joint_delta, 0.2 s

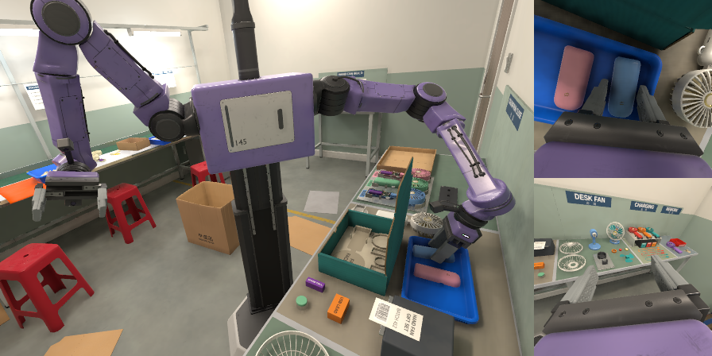R joints 161 21 -76 142 -128 111 136, 309 -439 341, 94 27 -21, 33 -88 34, 94. L joints 62 78 82 87 -49 -80 75, 365 434 22, -25 -32 -91, -79 61 0, 52. Torso joints 839. Base. Camera 840 -127 574, -90 16 -41, 23 97 -11

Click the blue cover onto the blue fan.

L500500500500500500500455 B500500500
